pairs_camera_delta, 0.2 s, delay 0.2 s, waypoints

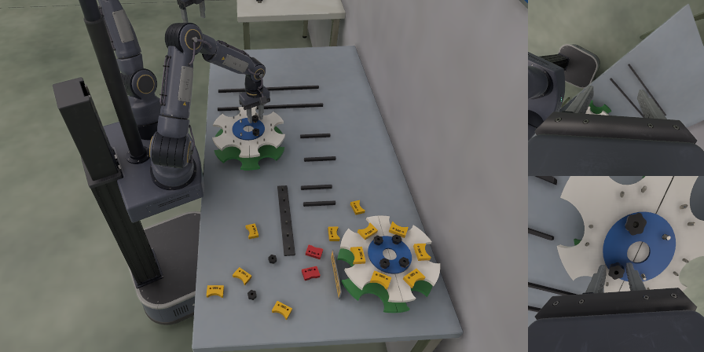R -35 -232 1657, 1 68 74, -89 35 -30, 37. L -282 -639 1687, 1 67 74, 65 -56 50, 81. Base. Camera 2036, -1 -67 -74

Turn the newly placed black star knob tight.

R: position x=+0 y=+0 z=+1 rotation rx=-0.8 ry=-34.8 rz=-38.2 | L: position x=+0 y=+0 z=+0 rotation rx=+0.0 ry=+0.2 rz=+0.2 | base forward=+0 left=+0 turn_left=+0.0
